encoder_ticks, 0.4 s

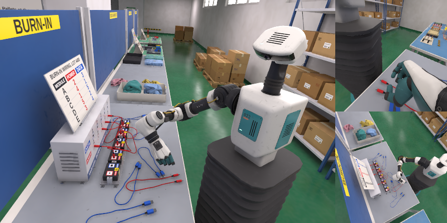R joints -2 53 124 103 -98 -30, 251 -241 962, -49 10 -87, 20 98 0, 11, tips 17 29 106, 18 65 108, 6 43 74, -10 40 66, -21 39 60. Torso joints 402. Base. Camera 734 375 1619, -52 -73 -44, -84 54 8
2028,2647,3456,3220,931,1710,11,17,29,106,18,65,108,6,43,74,-10,40,66,-21,39,60,402,0,0,2048

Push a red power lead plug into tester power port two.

2030,2575,3409,3164,876,1686,11,17,29,107,18,65,108,6,43,75,-10,41,66,-21,39,59,401,0,0,2048
